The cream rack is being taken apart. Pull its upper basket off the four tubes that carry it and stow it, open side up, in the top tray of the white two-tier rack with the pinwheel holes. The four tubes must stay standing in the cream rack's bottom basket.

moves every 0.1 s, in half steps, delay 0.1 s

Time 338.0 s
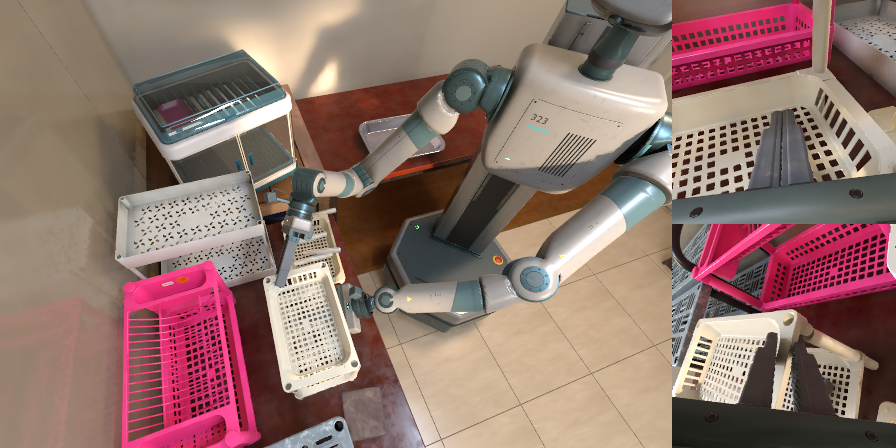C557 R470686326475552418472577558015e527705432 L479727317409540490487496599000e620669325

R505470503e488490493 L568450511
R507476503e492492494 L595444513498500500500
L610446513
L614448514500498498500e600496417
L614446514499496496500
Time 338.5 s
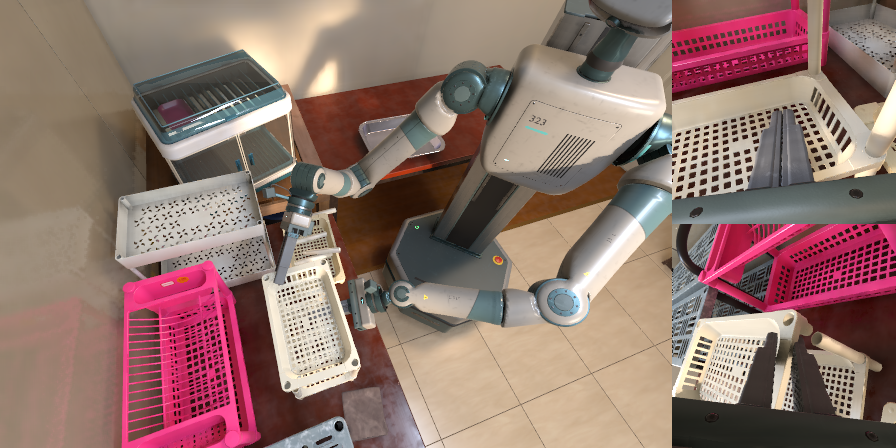C557 R470682326474552418472577558015e526704431 L491720319409540490487497599000e632667311

L613446519500488490500
L607446520500480482500
L597452520499476478500
L585458519499476478500
L563472514500482484500
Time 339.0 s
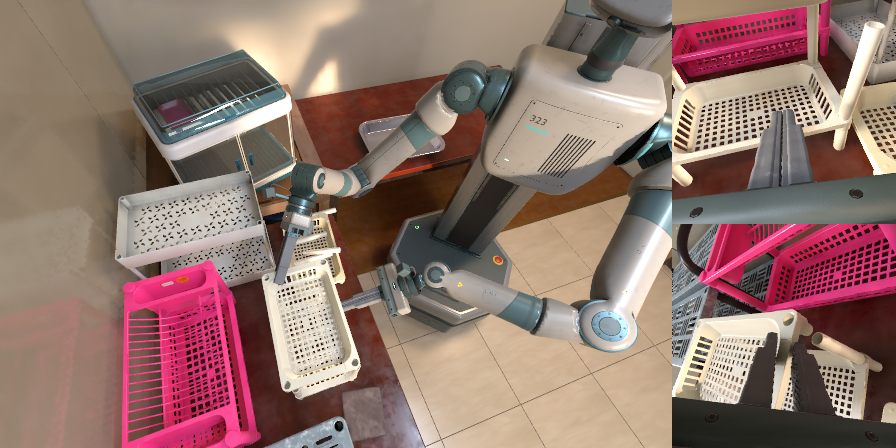C557 R470682326474552418472577558015e526704431 L512710322414547482478498598000e646663298

hold
hold
L506496501500498498500
hold
hold
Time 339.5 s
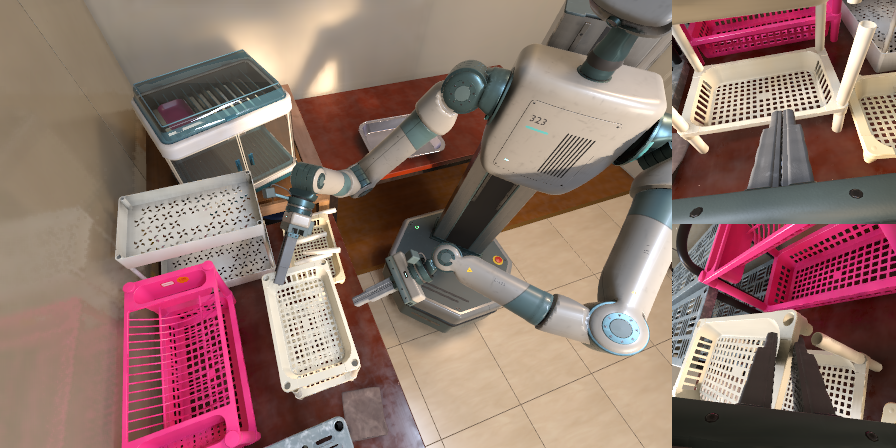C557 R470682326474552418472577558015e526704431 L520707323419553475471500596000e646659296

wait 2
R502496501 L502498501
R505494503 L502496501
R505492505 L505496503
R505492505
hold
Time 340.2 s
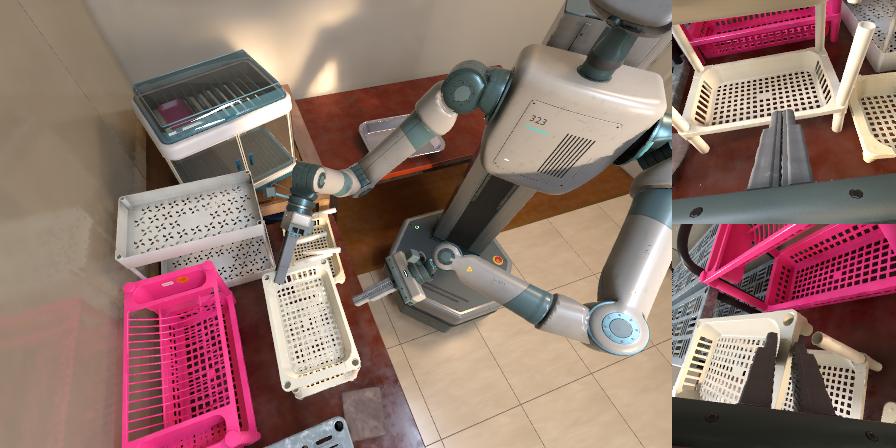C557 R470682327474552418472577558015e526704432 L520707324419553475471500596000e646659296

hold
hold
R512496524500500502500 L509464522503500493500
R521496546501500504500 L516430543505500486500
R530494565501500506500e521512553 L519400561506500480500
R531496571501500506500e525514556 L518392568505500478500
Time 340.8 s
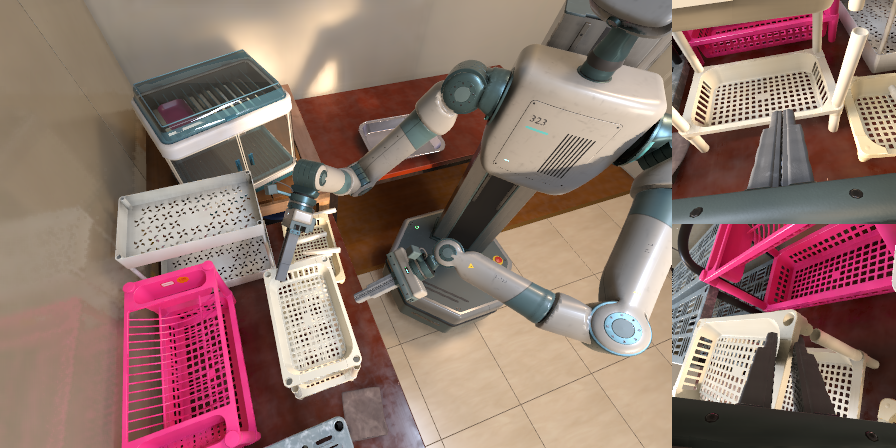C557 R471681329474552419471576558015e526704434 L521703326420555476471500596000e644656295

R531496569501502506500e527514553 L505386567505500478500
R529500563501502506500e526512551 L490386562506500480500
R524504552e525512545 L471386558506500482500
R517510539501500504500e525510535 L453394554505500485500
R512518524 L428426544503500487500
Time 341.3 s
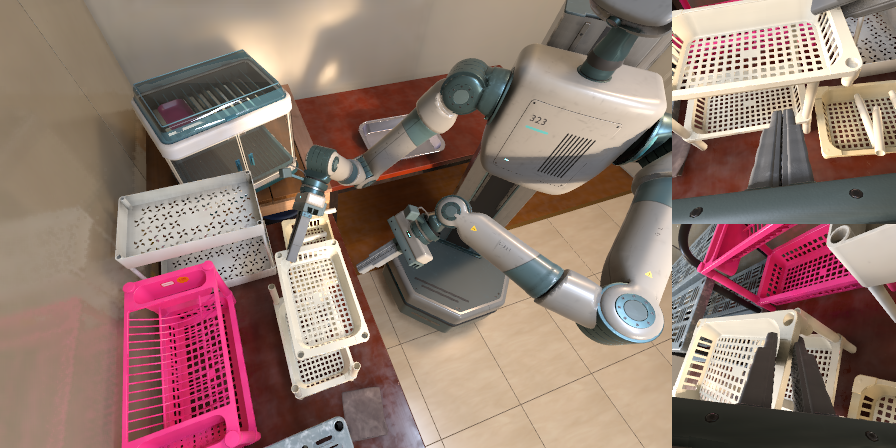C557 R477681342471552419469575559015e531707445 L520681338429566478470500596000e632637297

R507520513 L405464535
L398506520501500496500
R502508501 L401536509
L424554499
L447562494
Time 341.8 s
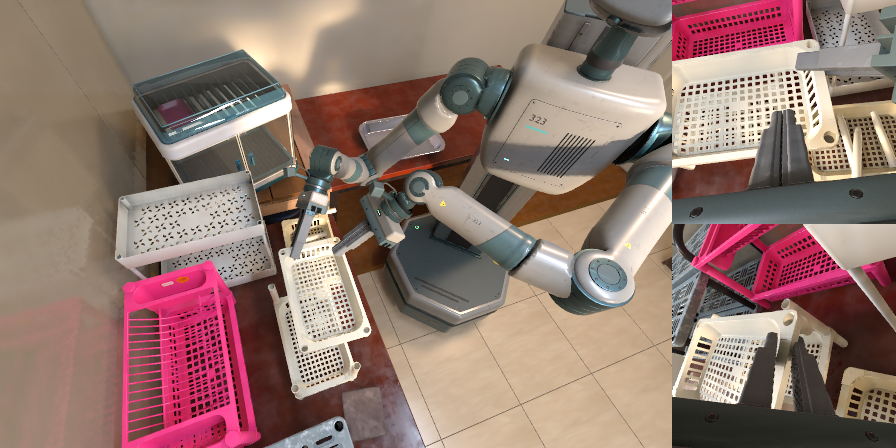C557 R478685345471552420468574559015e534708449 L503675344433571479470501596000e617629308

L468556493e488544526
L478548495
L489532496
R502496501
hold
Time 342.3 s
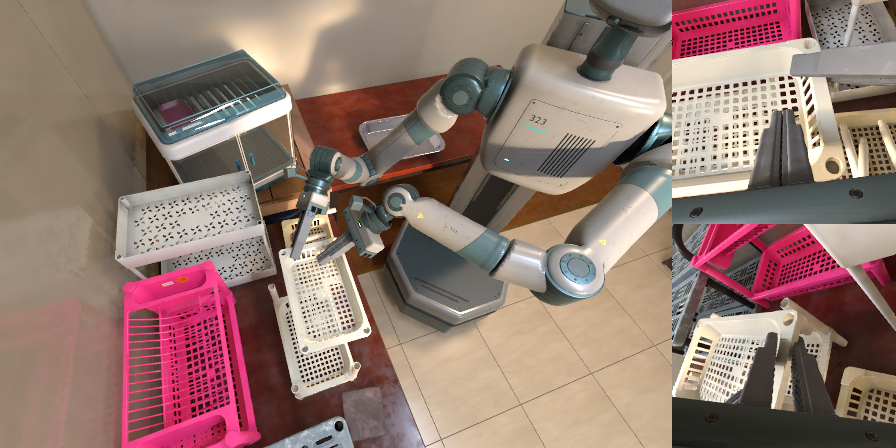C557 R478685345471552420468574559015e535708449 L495686343433571479470501596000e613635314

hold
hold
L506506499
R502498500 L509514496
R502500500 L511518495
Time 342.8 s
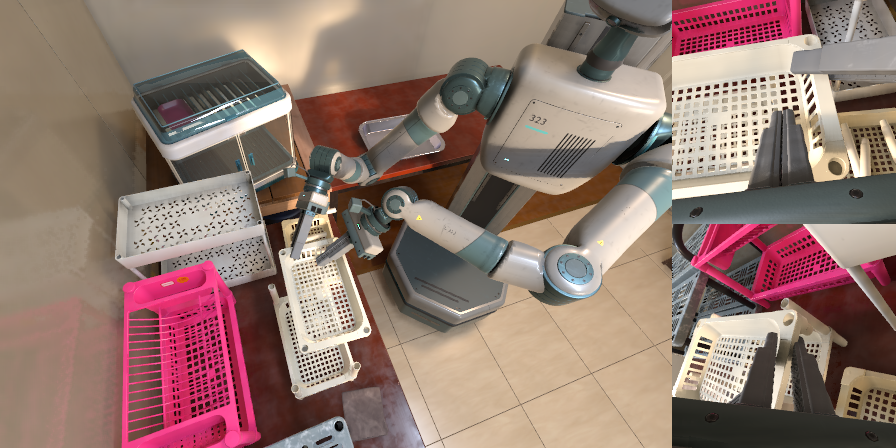C557 R478685345471552420468574559015e535708449 L495687343433571479470501596000e614636314

L509514496
R503500495 L506510492
R502498491 L506510488
R503498487 L507510484
R503498485 L506510482
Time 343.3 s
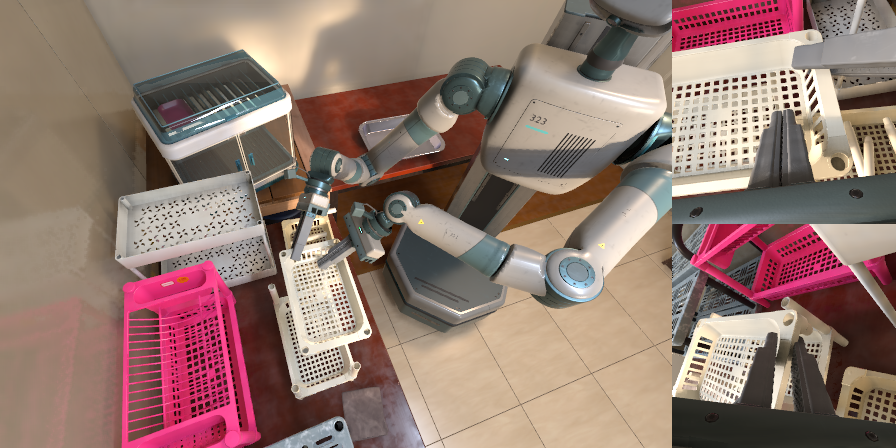C557 R478686344471552420468574559015e535708449 L496689342432570479471500596000e615638313

R503498485 L508510482
R503498487 L507510484501500496500
L506512490
L505514495
R500496500 L506516499
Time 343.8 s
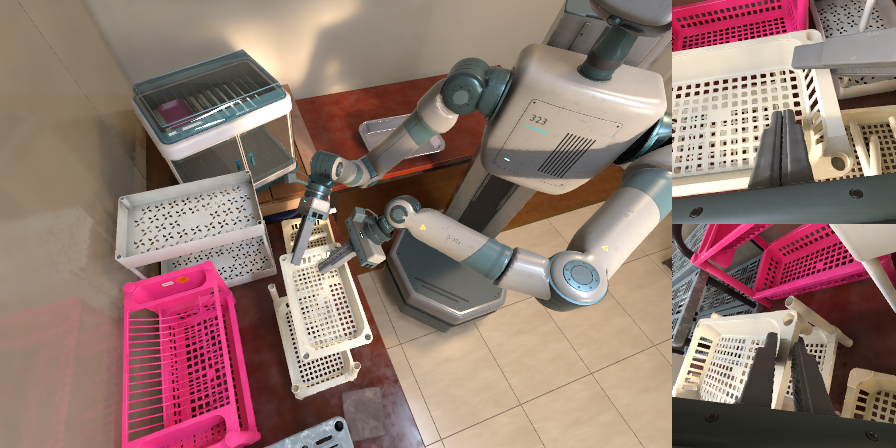C557 R478686342471552420468574559015e535708447 L496689339432571479471500596000e616638311

R500496502 L506516499
hold
L506516499
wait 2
R499496502 L506522501501498494500
L506528501
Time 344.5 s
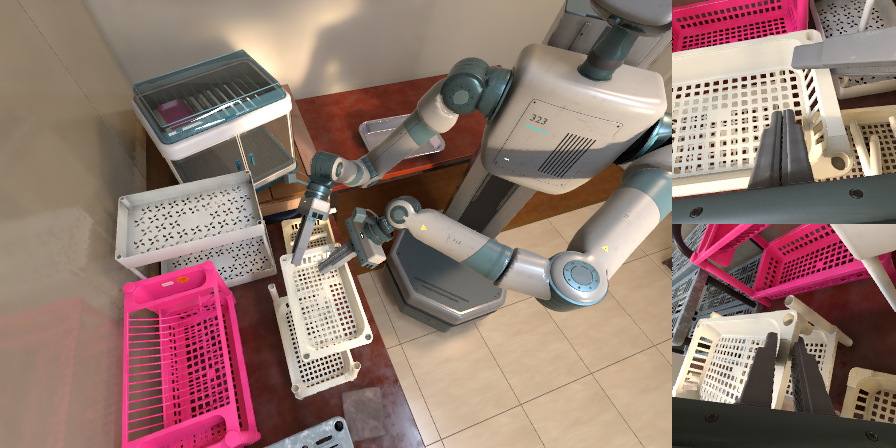C557 R479686342471552420468574559015e535708447 L497690339432570479471500596000e616638311

R500496500 L508530498
R500496498 L507532496503500493500
R496496499 L503534497
R492496502 L500534500
R493496506e501502498 L501534504
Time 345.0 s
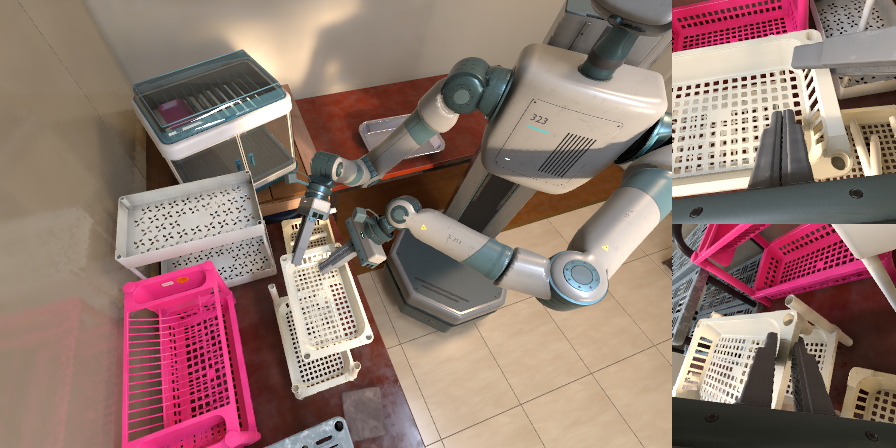C557 R479687342471552420468574559015e535708447 L497690339432570479471500596000e616638311

R498496509 L505534505
R503496505 L511534502
R504496501
R501496498 L509534496
R497496497 L505532495
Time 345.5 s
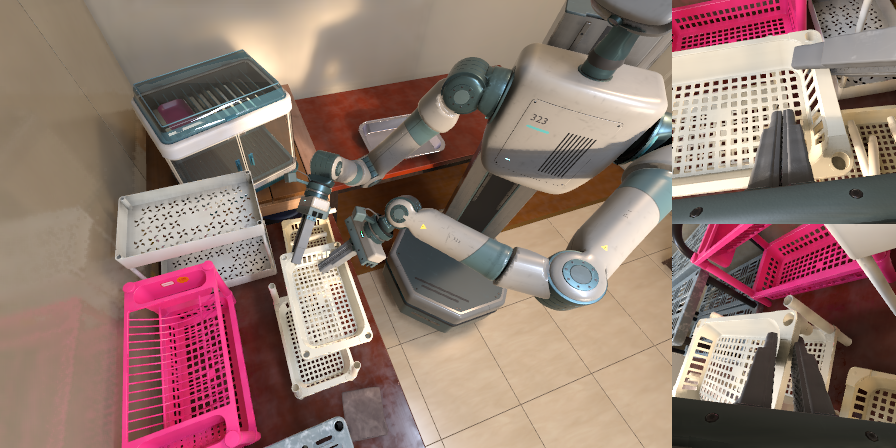C557 R479687342471551419468574559015e536709447 L497690340432570479471500596000e616639312

L501524496
R496496499 L501518498501498494500
L501516498
R498496500
hold
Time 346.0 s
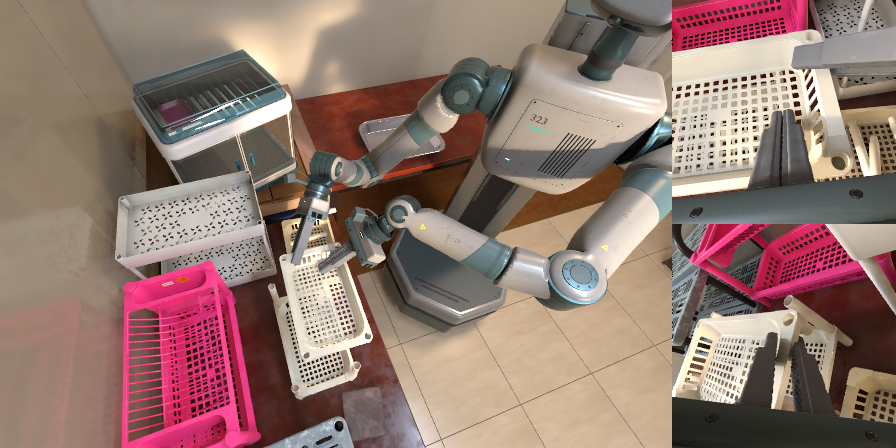C557 R478687342471552419468574559015e535709447 L496690339432570479471500596000e616638312

hold
R500492502 L506498499
R502486500 L507480494500500498500
R504476493 L514464472
R510470483 L522452444
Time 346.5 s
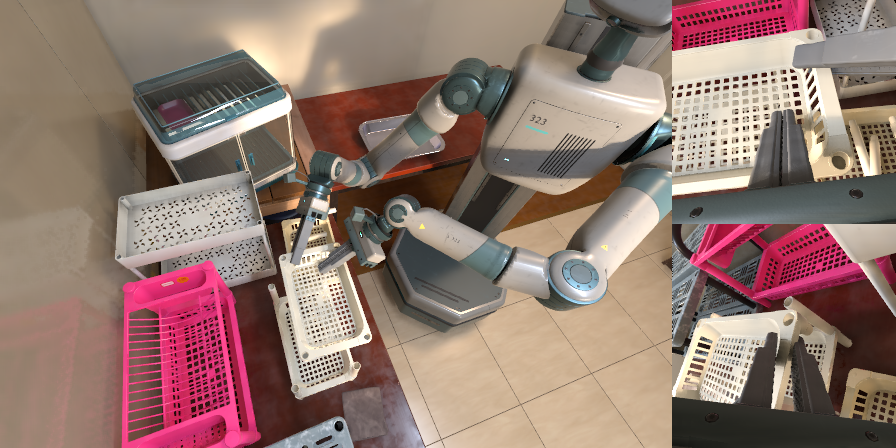C557 R478686342471552420468574559015e535709446 L496689339433571479471500596000e616638312

R518476471 L533458414
R520486462e497502460 L540474392
R521494458 L544488381
R521498456 L544494374
R522498456 L546496372
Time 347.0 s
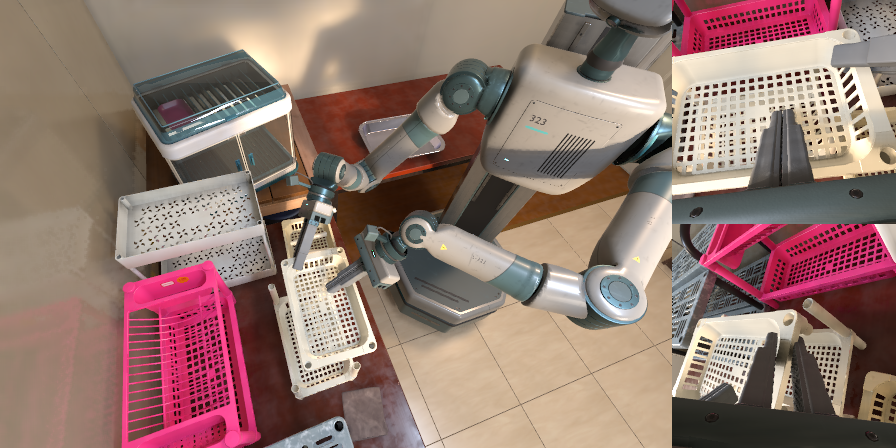C557 R481683336471552420468574559015e533708441 L503683321433571479471501596000e625633302

R521498458 L548496372
R523500458 L548498372
R521500458e509504459 L548498374
R521500458e511504458 L544498381
R518500463e509504461 L540498392
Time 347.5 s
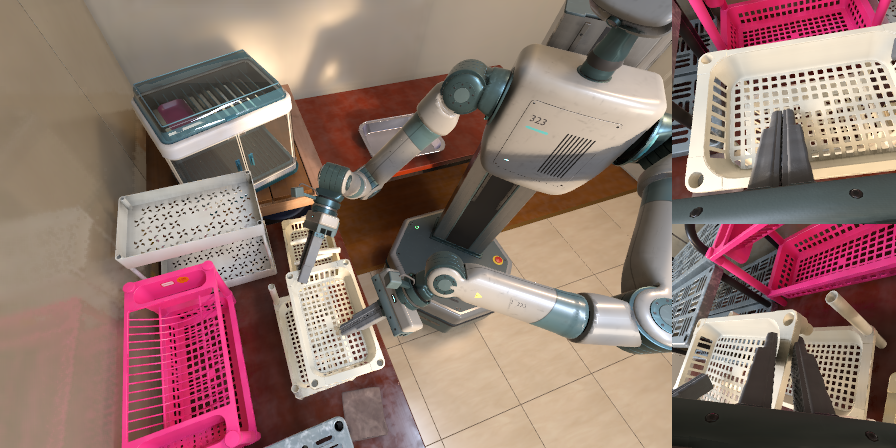C557 R484683327471552420468574559015e533709434 L511683296433571479471501596000e638631291

R516504472 L533508414
R512510481 L525518439
R507512488 L516526463
R503514495 L510532481
L507534494
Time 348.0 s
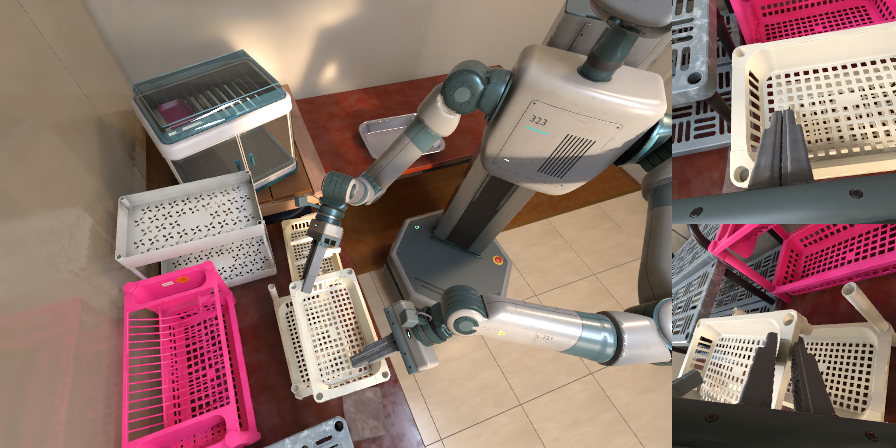C557 R486685322471552420468574559015e535710429 L516686282433571479471501596000e646632287

R502506500 L504536499501500498500
L504532501
R504502499 L506532501501500496500
R503502497 L506532499
R503500495 L505532497
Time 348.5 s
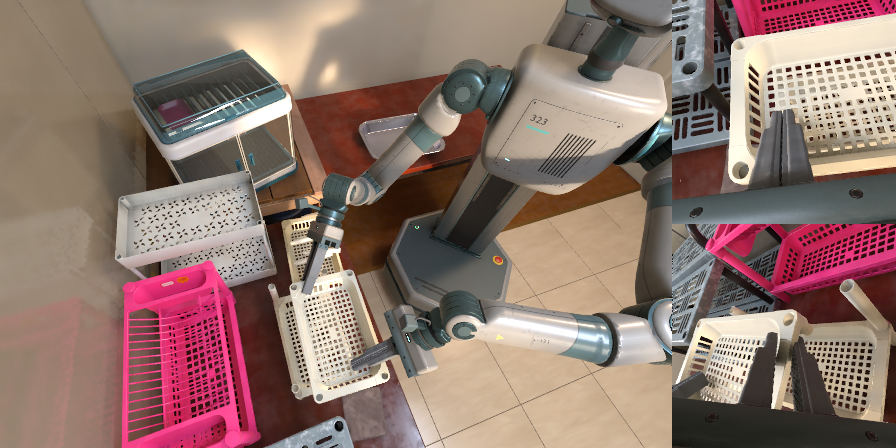C557 R487686322470552420468574559015e536710429 L517690281433571479471500596000e647634287

R499500496 L501532498
R496498499 L500532500
R497498505 L501532506
R499498506 L504532509
R503498505 L508532506
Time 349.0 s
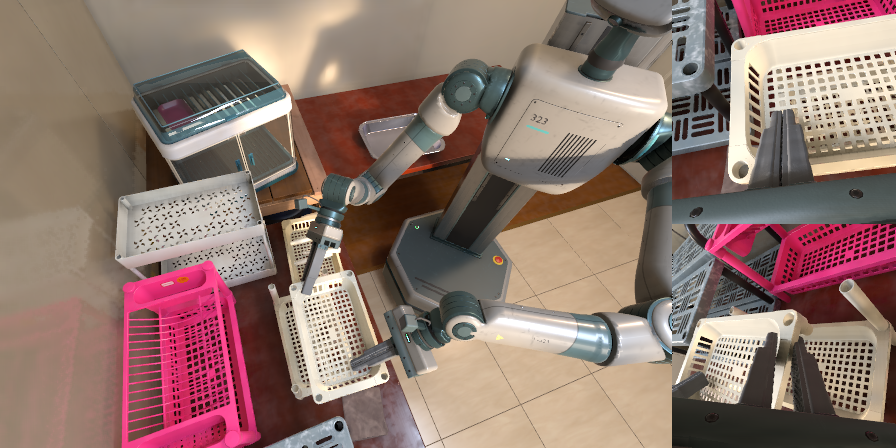C557 R486686322471552420468574559015e536710429 L517690281432571479471501596000e646635287

R506498501 L509532502
hold
R501498498 L504530499
L502522500
L502516500503498495500
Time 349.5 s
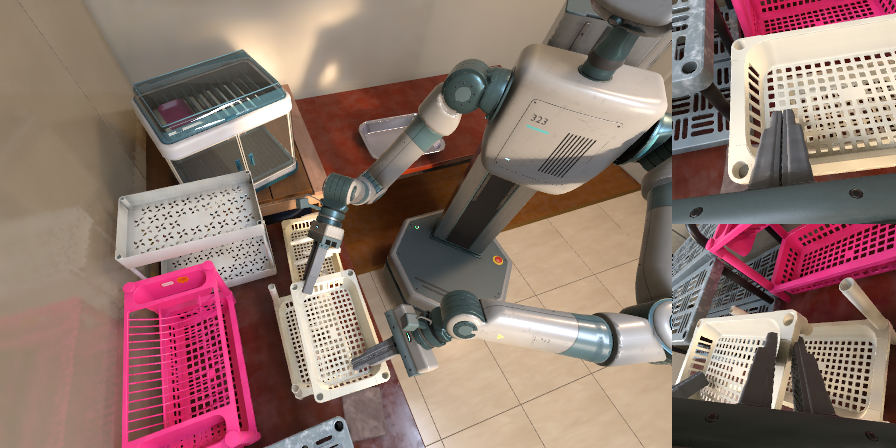C557 R487686322470552420468574559015e536710430 L517690281432570479471501596000e647635287

L502514500
hold
hold
R502494500 L500492500500500498500
R502490500 L502468501500500500500
R502484500e497496488 L514430505
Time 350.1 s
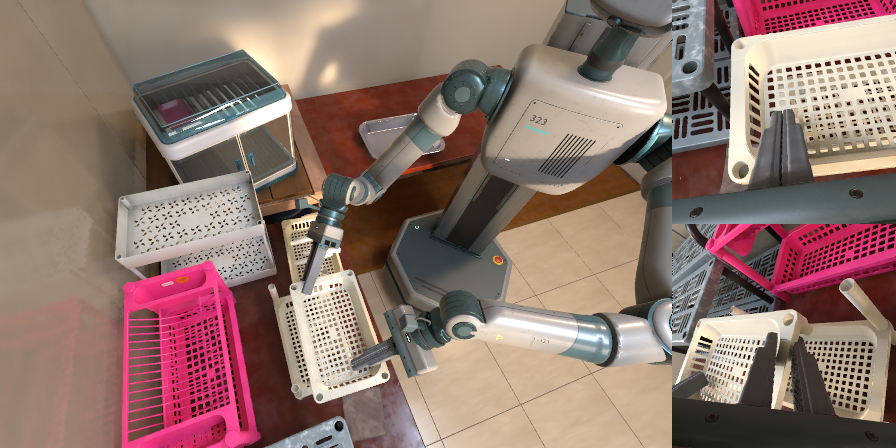C557 R487686322471552420468574559015e536710430 L517690281433571479471500596000e647634287

R502480501 L527394512
R504478501 L547382526
R504480501 L561394541
R502486501 L573422565
R502490501 L581454584
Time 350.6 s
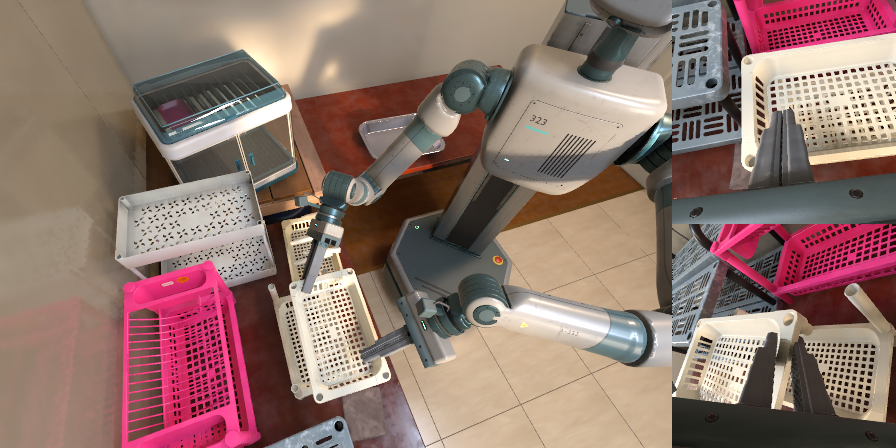C557 R487684322471552420468574559015e535709428 L522673284433571479470500596000e652624283

R502492501498500499500 L583492598500500500500e545510483
L578522603499500502500e537536489
R502488500 L568552599499500504500
R502482500500500500500 L557568593497500507500
R502478501 L546574582499500506500
